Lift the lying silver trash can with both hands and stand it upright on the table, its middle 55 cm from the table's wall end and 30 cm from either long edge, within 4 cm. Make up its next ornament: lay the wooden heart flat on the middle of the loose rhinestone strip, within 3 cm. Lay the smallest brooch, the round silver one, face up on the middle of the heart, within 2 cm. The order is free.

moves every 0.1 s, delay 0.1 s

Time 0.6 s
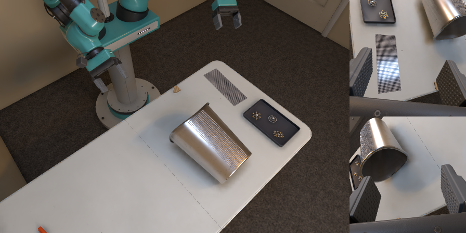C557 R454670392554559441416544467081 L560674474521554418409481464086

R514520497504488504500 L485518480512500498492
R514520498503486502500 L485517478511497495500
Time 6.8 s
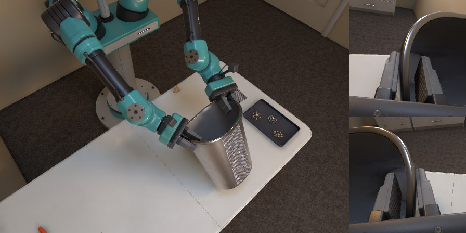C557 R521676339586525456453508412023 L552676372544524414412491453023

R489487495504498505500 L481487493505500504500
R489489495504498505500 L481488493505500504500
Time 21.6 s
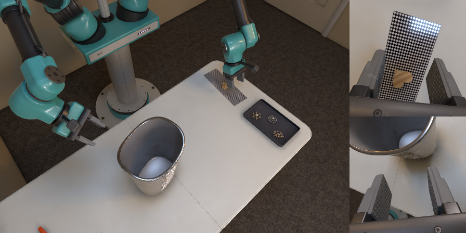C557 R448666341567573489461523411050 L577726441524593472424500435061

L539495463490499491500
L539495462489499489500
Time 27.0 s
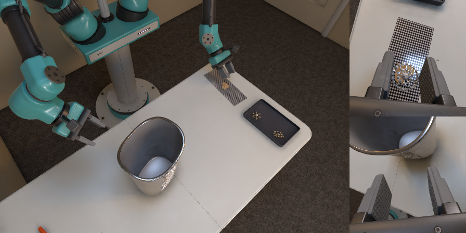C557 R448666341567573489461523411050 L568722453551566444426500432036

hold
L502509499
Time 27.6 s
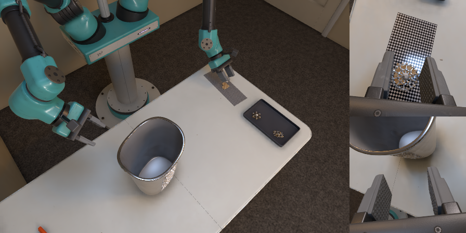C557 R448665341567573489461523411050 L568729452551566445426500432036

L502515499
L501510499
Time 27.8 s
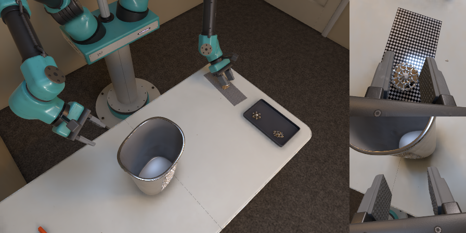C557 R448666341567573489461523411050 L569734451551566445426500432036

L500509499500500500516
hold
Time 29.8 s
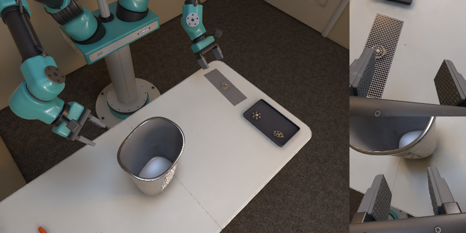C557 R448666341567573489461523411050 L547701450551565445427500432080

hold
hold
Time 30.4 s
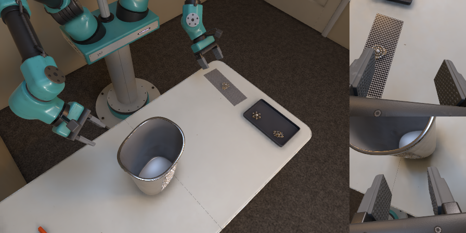C557 R448666341567573489461523411050 L547701451551565445427500432080

hold
hold
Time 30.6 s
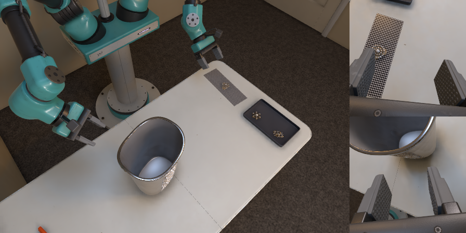C557 R448666341567573489461523411050 L547701451551565445427500432080

done
